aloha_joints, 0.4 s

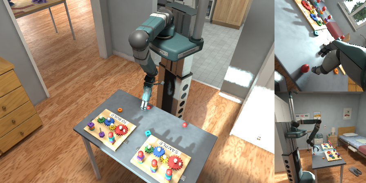R joints -28 81 136 -72 -7, 291 137 62, 2 -7 -100, 83 56 -2, 52, tips 15 13 124, 21 81 126, 4 81 125. Torso joints 859. Base. Camera 852 863 1020, -42 -61 -67, -82 57 -2
[-0.496, 1.406, 2.372, -1.265, -0.128, 0.54, 0.015, 0.013, 0.124, 0.021, 0.081, 0.126, 0.004, 0.081, 0.125, 0.859, 0.000, 0.000, 0.000]

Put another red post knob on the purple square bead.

[-0.567, 1.531, 2.386, -1.446, -0.326, 0.54, 0.015, 0.013, 0.124, 0.021, 0.080, 0.126, 0.004, 0.081, 0.125, 0.859, 0.000, 0.000, 0.000]
